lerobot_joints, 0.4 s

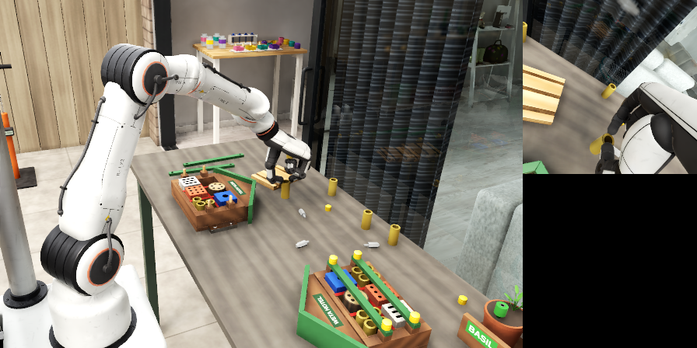R joints -30 21 97 -48 42 51, 671 278 81, 1 1 -100, 99 -11 1, 7, tips 24 44 155, 25 83 157, 9 62 91, -14 58 81, -31 59 74. Torso joints 453. Base. Camera 16 -785 720, 42 79 -44, 89 -45 4
{"j1.pos": -29.6, "j2.pos": 20.9, "j3.pos": 97.0, "j4.pos": -47.7, "j5.pos": 41.6, "j6.pos": 50.6, "grip.pos": 5, "thumb_x.pos": 24.3, "thumb_y.pos": 44.3, "thumb_z.pos": 155.0, "index_x.pos": 25.3, "index_y.pos": 83.1, "index_z.pos": 157.2, "middle_x.pos": 9.1, "middle_y.pos": 61.7, "middle_z.pos": 91.0, "ring_x.pos": -14.1, "ring_y.pos": 58.2, "ring_z.pos": 81.2, "little_x.pos": -30.8, "little_y.pos": 58.9, "little_z.pos": 73.6, "t1.pos": 453.1, "forward.pos": 0.0, "left.pos": 0.0, "turn_left.pos": 0.0}

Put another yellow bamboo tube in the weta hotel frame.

{"j1.pos": -37.4, "j2.pos": 12.9, "j3.pos": 101.6, "j4.pos": -56.0, "j5.pos": 58.1, "j6.pos": 62.8, "grip.pos": 0, "thumb_x.pos": 25.3, "thumb_y.pos": 52.0, "thumb_z.pos": 151.8, "index_x.pos": 26.9, "index_y.pos": 75.6, "index_z.pos": 154.0, "middle_x.pos": 9.1, "middle_y.pos": 63.6, "middle_z.pos": 89.1, "ring_x.pos": -14.6, "ring_y.pos": 60.3, "ring_z.pos": 79.6, "little_x.pos": -30.5, "little_y.pos": 59.4, "little_z.pos": 72.5, "t1.pos": 453.0, "forward.pos": 0.0, "left.pos": 0.0, "turn_left.pos": 0.0}
